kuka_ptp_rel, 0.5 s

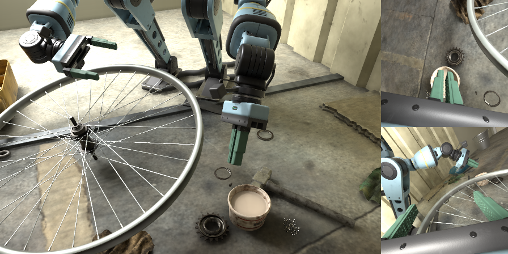R joints 39 14 -11 76 100 -87 84, 378 -93 257, -11 99 -7, 94 8 -32, 110. L joints 38 -3 15 90 9 -46 111, 529 324 164, 57 3 -82, -61 -65 -45, 6. Torso joints 22. Camera 1023 417 619, -74 -29 -60, -37 93 0

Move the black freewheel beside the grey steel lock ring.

L: PTP_REL {A1 15.78, A2 3.59, A3 -1.74, A4 -30.70, A5 -0.88, A6 7.86, A7 -3.81}
L: GRIP(0.0)
